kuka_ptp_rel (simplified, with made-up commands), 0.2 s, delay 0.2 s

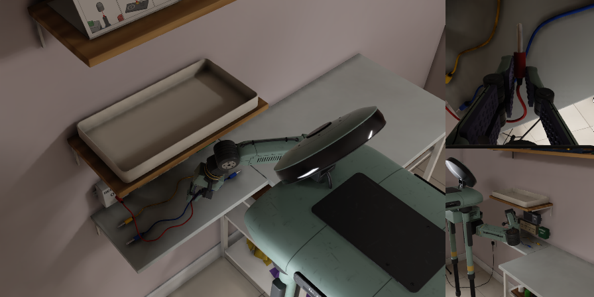R joints 78 90 -78 141 86 -74 108, 612 21 65, 37 26 -89, -60 -67 -44, 13. Torso joints 609. Base. Camera -290 664 1412, 53 -45 -71, -65 -76 0

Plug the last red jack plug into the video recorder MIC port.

PTP_REL {A1 -2.87, A2 -4.09, A3 -0.45, A4 -5.39, A5 3.57, A6 2.47, A7 -16.15}
GRIP(0.0)
SET_torso({t1 5.9})
